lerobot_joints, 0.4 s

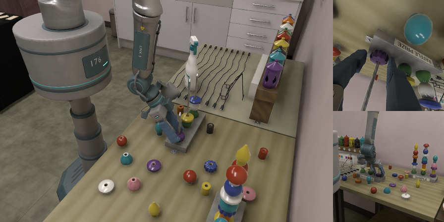R joints 9 73 117 -20 -45 -6, 540 -20 57, 55 16 -82, -27 96 0, 53. Torso joints 412. Base. Camera 829 -688 731, -36 69 -62, 89 46 0
{"j1.pos": 9.0, "j2.pos": 73.2, "j3.pos": 116.9, "j4.pos": -20.2, "j5.pos": -44.7, "j6.pos": -6.1, "grip.pos": 59, "t1.pos": 411.8, "forward.pos": 0.0, "left.pos": 0.0, "turn_left.pos": 0.0}

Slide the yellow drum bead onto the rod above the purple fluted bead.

{"j1.pos": 14.8, "j2.pos": 68.0, "j3.pos": 122.4, "j4.pos": -22.5, "j5.pos": -44.2, "j6.pos": -6.1, "grip.pos": 59, "t1.pos": 411.8, "forward.pos": 0.0, "left.pos": 0.1, "turn_left.pos": 0.0}
